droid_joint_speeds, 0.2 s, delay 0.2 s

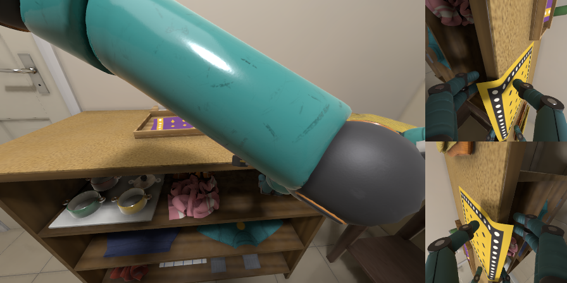R joints 53 92 -80 118 -18 -20 -74, 488 -342 843, 76 28 -59, -56 -20 -81, 58, tips 0 -38 145, 12 37 147, -12 37 147. L joints 96 9 -103 97 23 -83 -62, 468 -133 838, 80 -16 -58, 56 -12 82, 58, tips 0 38 146, 12 -37 146, -12 -37 147. Torso joints 466. Base. Head 0 29. Camera 198 0 1042, 88 0 -48, 0 -100 0

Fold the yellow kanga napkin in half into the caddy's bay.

[0.00, 0.14, 0.01, 0.15, 0.02, -0.02, 0.01, 0.65, 0.000, 0.015, 0.000, 0.000, -0.014, 0.000, 0.000, -0.014, 0.000, 0.05, 0.02, 0.05, 0.15, 0.05, -0.12, 0.02, 0.65, 0.000, -0.015, 0.000, 0.000, 0.014, 0.000, 0.000, 0.014, 0.000, 0.000, 0.000, 0.000, 0.00, 0.00, 0.00]
